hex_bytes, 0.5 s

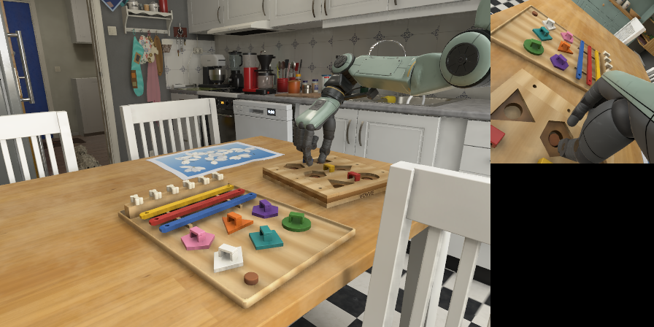R 187 243 865, 0 100 0, -86 0 -51, 11, tips 19 34 149, 20 78 150, 8 52 89, -13 49 80. Camera 321, -1 28 96, 100 2 0

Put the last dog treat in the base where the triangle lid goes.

98CA247597FE8016FFE3C8007F2800801811800800800800800800800
